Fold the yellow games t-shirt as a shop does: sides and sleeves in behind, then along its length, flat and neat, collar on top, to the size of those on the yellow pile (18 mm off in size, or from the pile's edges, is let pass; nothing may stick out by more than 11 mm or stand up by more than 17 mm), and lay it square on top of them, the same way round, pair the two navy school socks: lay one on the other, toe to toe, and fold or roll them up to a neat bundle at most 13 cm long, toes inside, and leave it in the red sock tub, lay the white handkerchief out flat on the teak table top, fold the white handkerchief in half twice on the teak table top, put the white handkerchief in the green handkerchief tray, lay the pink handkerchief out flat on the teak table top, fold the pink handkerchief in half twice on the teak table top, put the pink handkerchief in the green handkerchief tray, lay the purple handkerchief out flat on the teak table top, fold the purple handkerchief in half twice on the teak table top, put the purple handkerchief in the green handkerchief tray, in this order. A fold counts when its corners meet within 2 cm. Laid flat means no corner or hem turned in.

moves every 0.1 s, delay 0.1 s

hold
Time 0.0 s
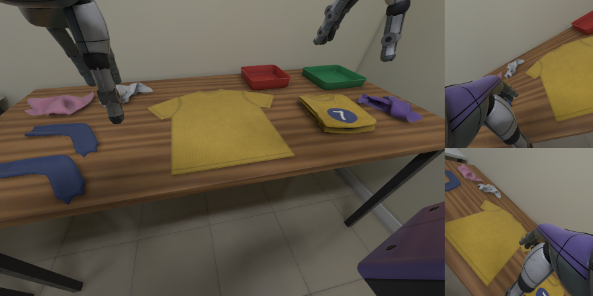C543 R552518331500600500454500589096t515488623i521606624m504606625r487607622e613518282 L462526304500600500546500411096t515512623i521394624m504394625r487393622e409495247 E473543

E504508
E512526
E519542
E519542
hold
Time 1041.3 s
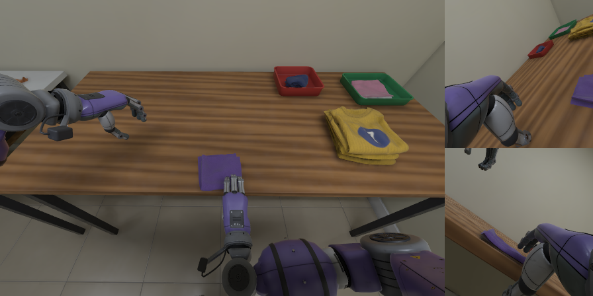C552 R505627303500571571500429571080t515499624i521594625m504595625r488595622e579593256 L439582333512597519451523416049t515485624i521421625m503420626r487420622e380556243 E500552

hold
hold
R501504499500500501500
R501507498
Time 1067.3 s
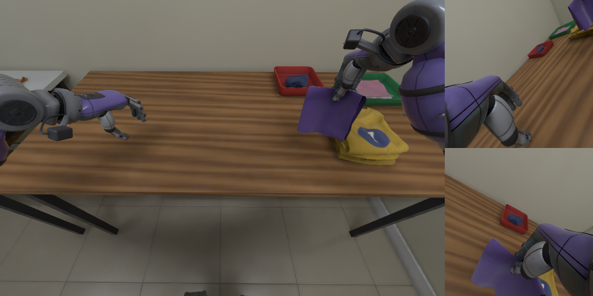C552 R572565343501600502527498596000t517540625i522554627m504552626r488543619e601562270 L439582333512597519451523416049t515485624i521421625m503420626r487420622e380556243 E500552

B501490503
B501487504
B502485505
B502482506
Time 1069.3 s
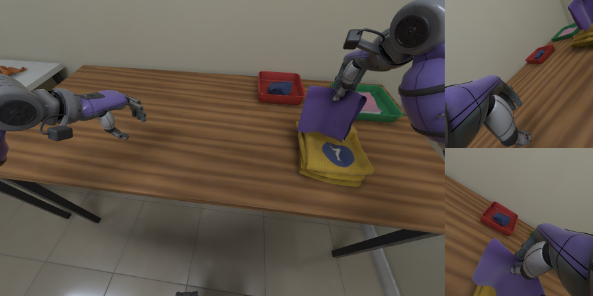C552 R571565343501600502527498596000t517540625i522554627m504552626r488543619e601562271 L439582333512597519451523416049t515485624i521421625m503420626r487420622e380556243 E500552

B504460513
B504459513
B505459513
B505459513
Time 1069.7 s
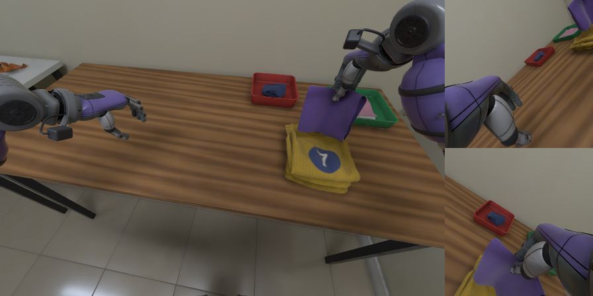C552 R571565343501600502527498596000t517540625i522554627m504552626r488543619e601562270 L439582333512597519451523416049t515485624i521421625m503420626r487420622e380556243 E500552

B505460513
B504459513
B504460513
B504461512
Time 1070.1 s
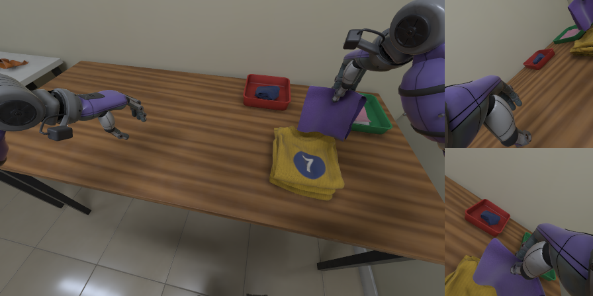C552 R572565343501600502527498596000t517540625i522554627m504552626r488543619e601562270 L439582333512597519451523416049t515485624i521421625m503420626r487420622e380556243 E500552

B505462512
B505463512
B504464512
B504465512
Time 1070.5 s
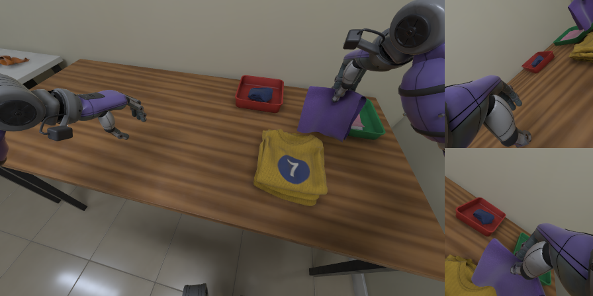C552 R571565343501600502527498596000t517540625i522554627m504552626r488543619e601562270 L439582333512597519451523416049t515485624i521421625m503420626r487420622e380556243 E500552

B504466511
B503467510
B503469510
B503471509
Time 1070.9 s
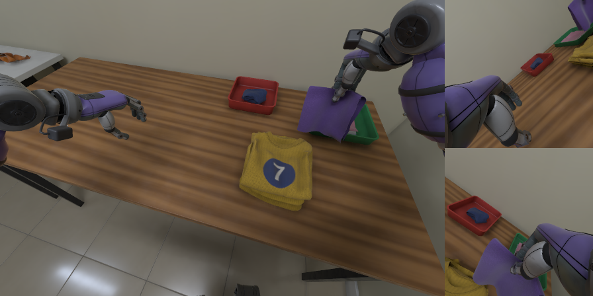C552 R571565343501600502527498596000t517540625i522554627m504552626r488543619e601562270 L439582333512597519451522416049t515485624i521421625m503420626r487420622e380556243 E500552

B503473509
B503475508
B503477508
B502479507
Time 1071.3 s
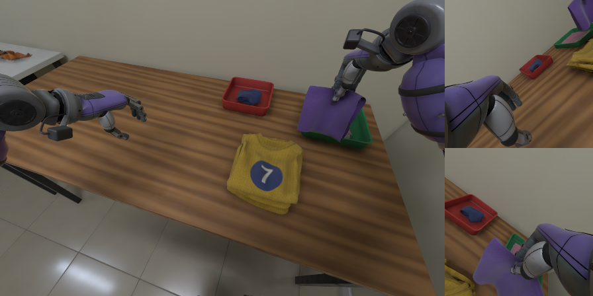C552 R571565343501600502527498596000t517540625i522554627m504552626r488543619e600562270 L439582333511597519451522416049t515485624i521421625m503420626r487420622e380556243 E500552

B502481506
B502484505
B502485505
B501488504
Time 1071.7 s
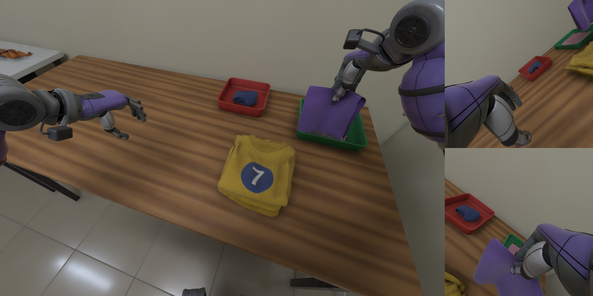C552 R571565343501600502527498596000t517540625i522554627m504552626r488543619e601562271 L439582333511597519451522416049t515485624i521421625m503420626r487420622e380556243 E500552

B501490503
B501493502
B500495502
hold
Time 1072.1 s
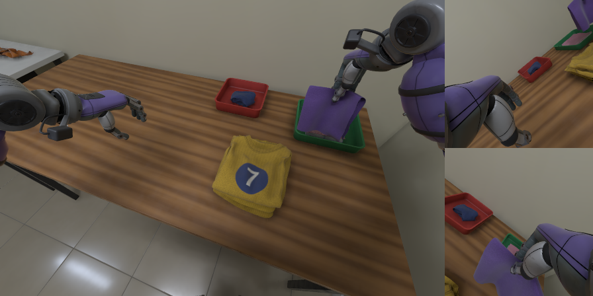C552 R571565343501600502527498596000t517540625i522554627m504552626r488543619e600562271 L439582333511597519451522416049t515485624i521421625m503420626r487420622e380556243 E500552

hold
hold
hold
hold
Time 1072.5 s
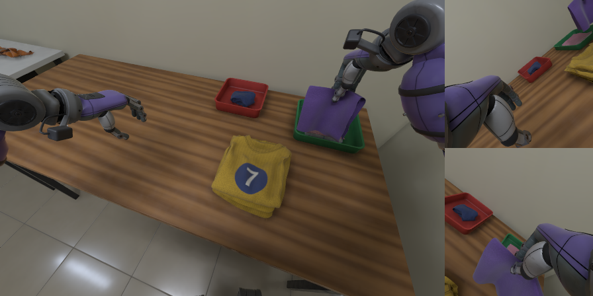C552 R571565343501600502527498596000t517540625i522554627m504552626r488543619e601562271 L439582333512597519451523416049t515485624i521421625m503420626r487420622e380556243 E500552

hold
hold
hold
R504502502500499500500
R508503504500498500500
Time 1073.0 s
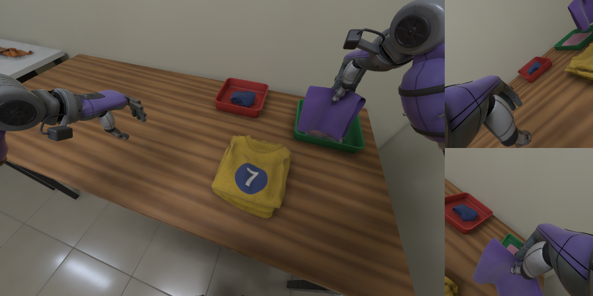C552 R571565343501600502527498596000t517540625i522554627m504552626r488543619e601562270 L439582333512597519451522416049t515485624i521421625m503420626r487420622e380556243 E500552

R511505505500498500500
R512505505500498500500
R513506506500497500500
R514507507500497500500
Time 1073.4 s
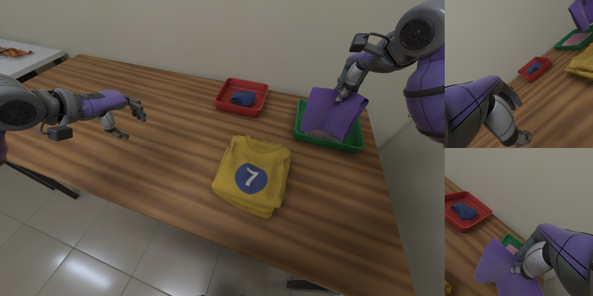C552 R575567345501600502524498597000t517540625i522554627m504552626r488543619e602562268 L439582333512597519451522416049t515485624i521421625m503420626r487420622e380556243 E500552

R515509508500497500500
R515509508500497500500
R516510509500497500500
R517511510500496501500
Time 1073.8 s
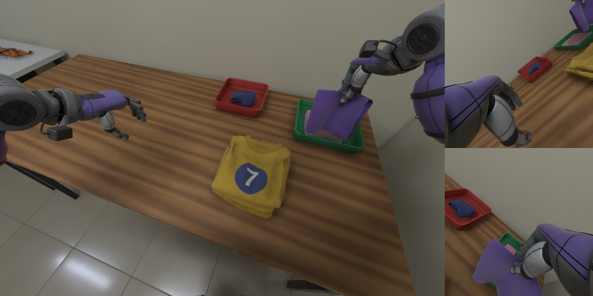C552 R582570348501600502520498598000t517540625i521554627m504552626r488543619e604562266 L439582333512597519451522416049t515485624i521421625m503420626r487420622e380556243 E500552

R517512510500496501500
R518513511500496500500
R518515512501496500500
R517516512501496500500
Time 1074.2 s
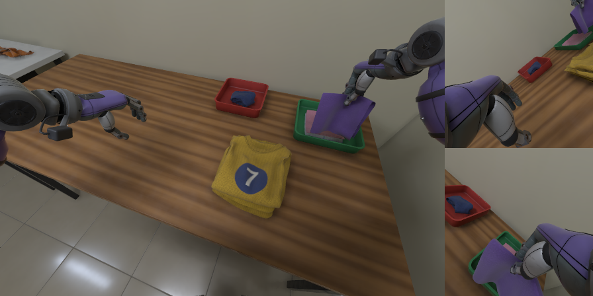C552 R589576353500600501514499599000t517540625i521554627m504552626r488543619e605563265 L439582333512597519451522416049t515485624i521421625m503420626r487420622e380556243 E500552

R516517512500497499500
R512518513500497499500
R509519514500498500500
R507520514
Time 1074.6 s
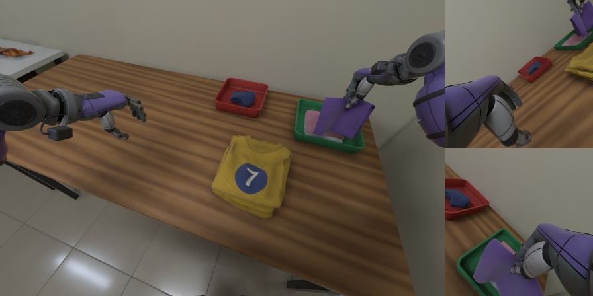C552 R596583358500600501509499600000t517540625i521554627m504552626r488543619e604563265 L439582333511597519451522416049t515485624i521421625m503420626r487420622e380556243 E500552

R505519514499499500500
R504518514
R504515513
R505512513500501500500
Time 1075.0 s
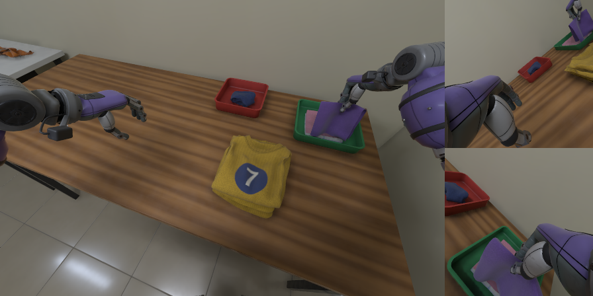C552 R598591364500600500507500600000t517540625i521554627m504552626r488543619e601564269 L439582333511597519451522416049t515485624i521421625m503420626r487420622e380556243 E500552

R504510513
R503508512500502500500
R503508511
R503507509501502499500
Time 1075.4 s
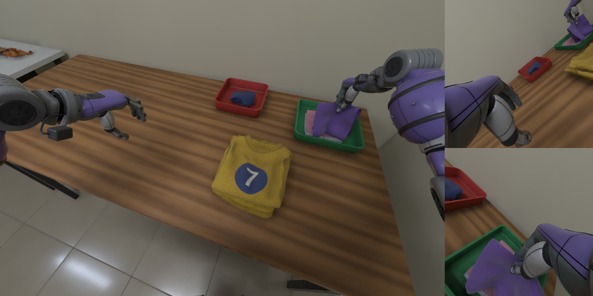C552 R600596370499600499509501600000t517540625i521554627m504552626r488543619e597564273 L439582333511597519451522416049t515485624i521421625m503420626r487420622e380556243 E500552

R502506508
R502505507500501500500
R501503504
hold
